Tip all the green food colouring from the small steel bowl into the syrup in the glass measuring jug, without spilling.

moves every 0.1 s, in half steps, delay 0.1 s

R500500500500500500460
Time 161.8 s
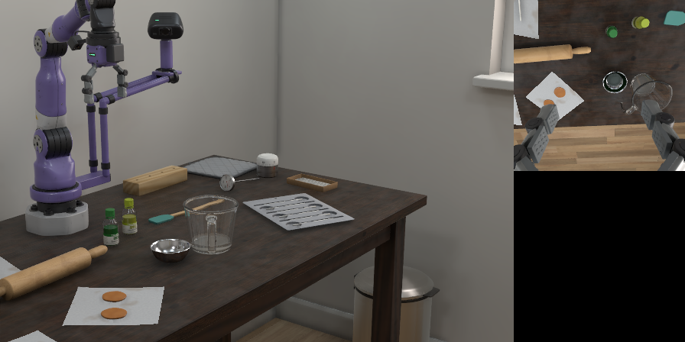C515 R423585689500600500559500581082

R504510498500502500460
R508526494498502498460
R514550488496504496500
R522572480496508496460
R526586476494512494471
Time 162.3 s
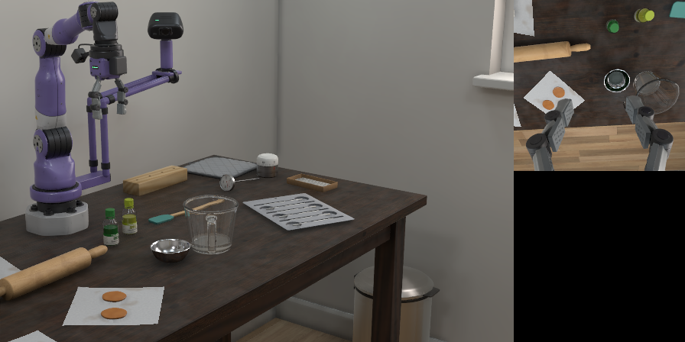C515 R426596686502600498562501579040

R526592474494512494500
R526592474494508492500
R528592474496504490500
R530592475498504488500
R530592477502504486500
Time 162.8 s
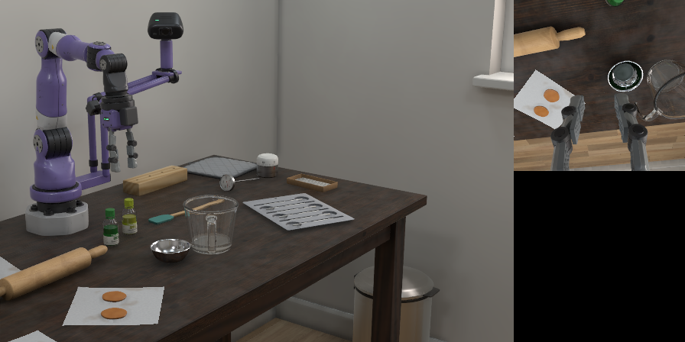C515 R434622679510599494567498574032

R530592479504504482500
R530592479506506478500
R528586482510508476500
R528578486512512476500
R522560490510510480500
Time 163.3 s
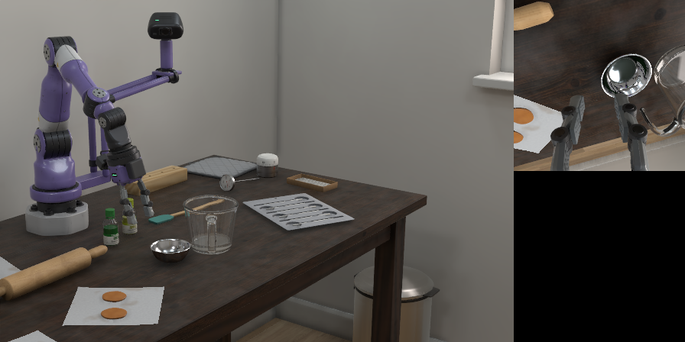C515 R443646674528596500570479568032

R514540494506508484500
R508520498
R504506498
R502502500500500498500
R500500500
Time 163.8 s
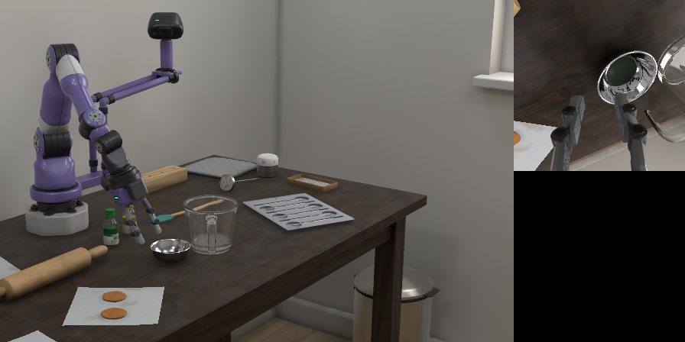C515 R445652673536593502571472565032

hold
R502506500
R506518500
R510528502
R514534502
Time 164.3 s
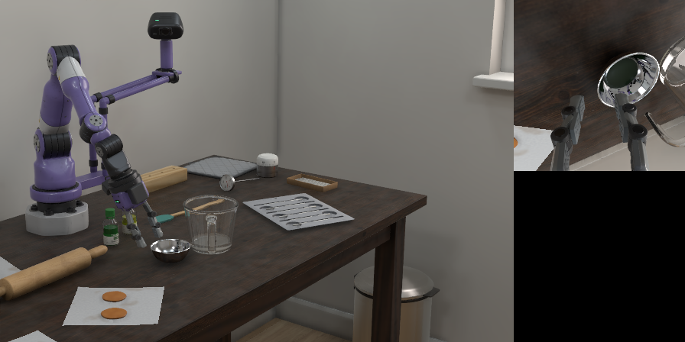C515 R446656673536593502571471565032

R512534502
R510526502
R506514500
hold
R500500500
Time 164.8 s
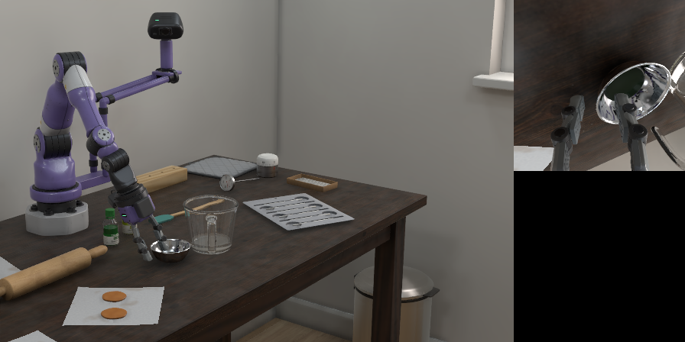C515 R448662673536593502571471565032

R500500500500500500468
hold
hold
hold
hold
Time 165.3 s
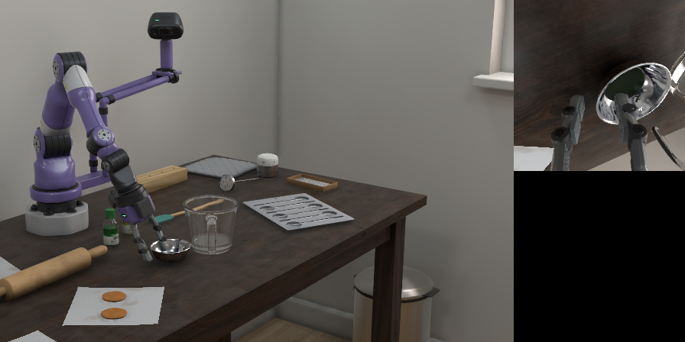C515 R448662673536593502571471565020

hold
hold
hold
hold
hold
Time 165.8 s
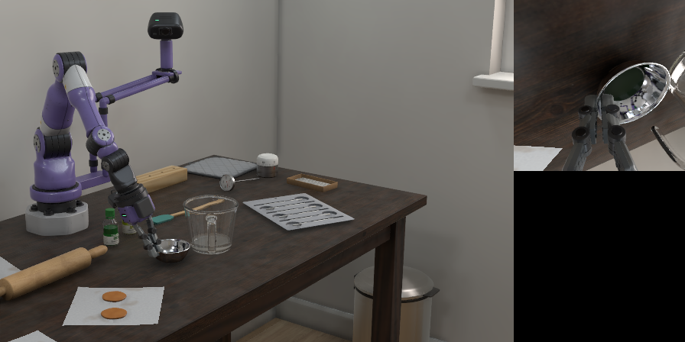C515 R448662673536593502571471565002

R498490498
R496478498
R496462496
R496446492
R498434490498500500500
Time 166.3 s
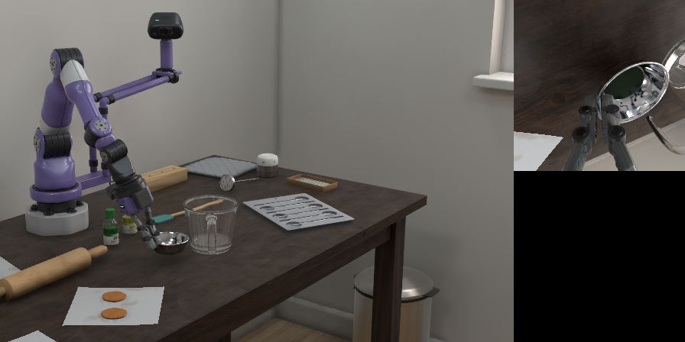C515 R447653672536593502571472565002

R504426492494500502500
R516424494488500502500
R530428496484500502500
R546440501482500502500
R558454507482500500500
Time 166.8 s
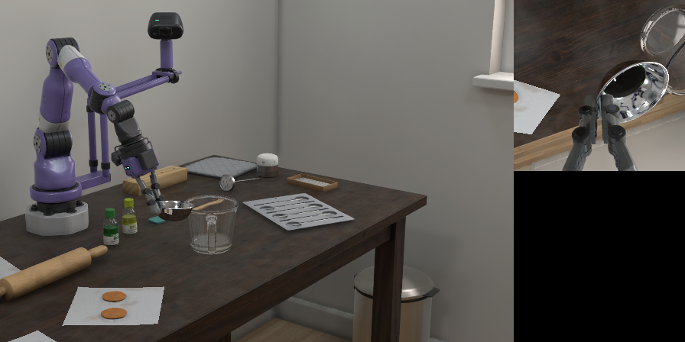C515 R454634671534594491571481567002

R560472509486502500500
R554488511490502500500
R542496509
R528500506
R514502504
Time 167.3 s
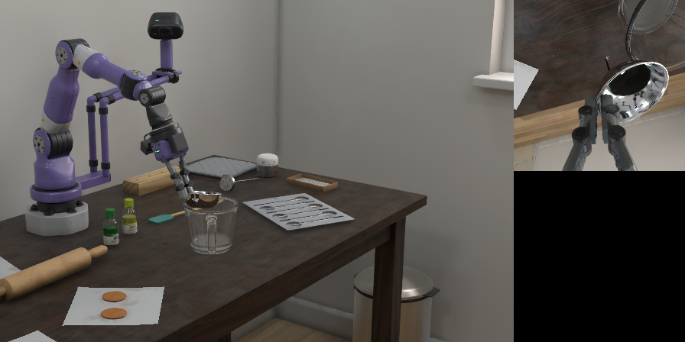C515 R467630673533593483572487568002

hold
hold
hold
hold
hold
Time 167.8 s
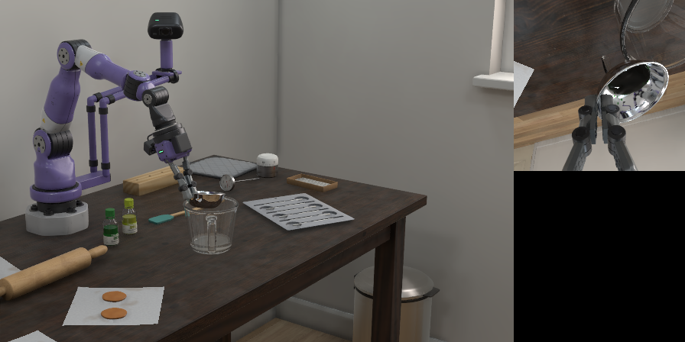C515 R467630674533593483572487568002

hold
hold
hold
hold
hold
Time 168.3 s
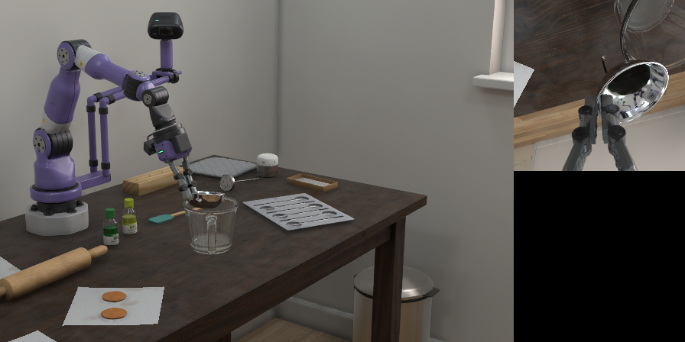C515 R467630674533593483572487568002

hold
R504498504492494502500
R508494508484488504500
R510492512478484504500
R510492514474480504500
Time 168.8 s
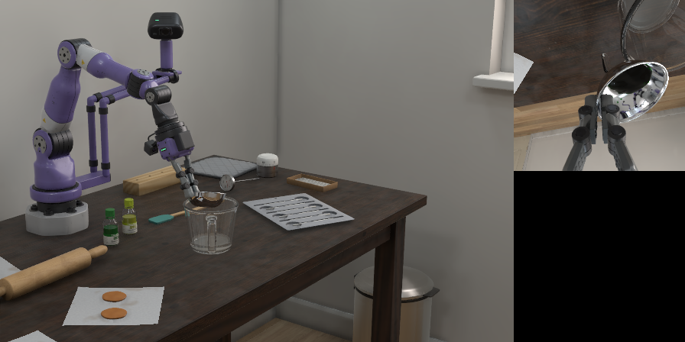C515 R468629675533591475566496575002

R510492514472478506500
R512492514472478506500
R510492514472480506500
R510490514472482506500
R510490512474482506500
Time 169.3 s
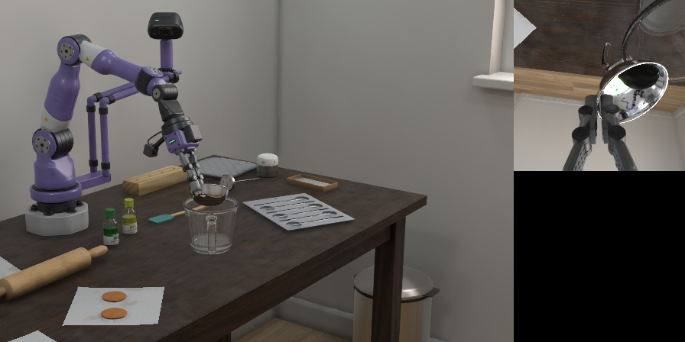C515 R471627679535584458550521584002

R508492512474482504500
R508492510474482504500
R508492510474484506500
R508492512474484506500
R506492512474484504500
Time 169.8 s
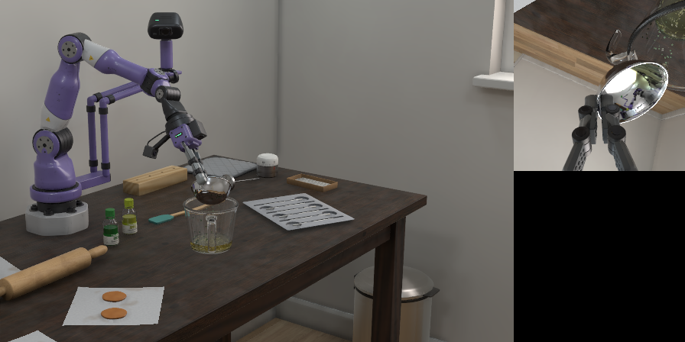C515 R474624682539573444534545582002

R506494512474484504500
R506494512474484504500
R506492514474486504500
R506492514472486504500
R506494514472486504500
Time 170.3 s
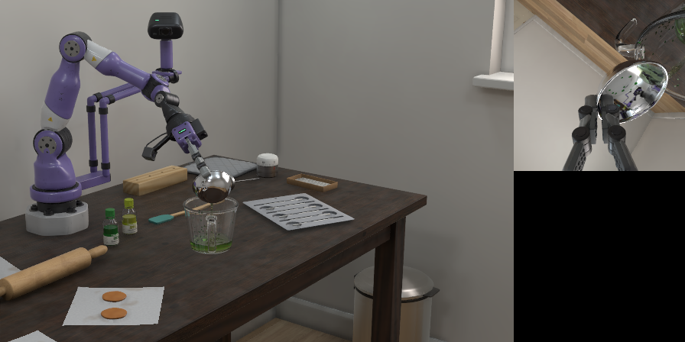C515 R475622686546558433520567572002

R504494516472486504500
R502494518470486504500
R502496518468486503500
R502496518468488503500
R502496520468488501500
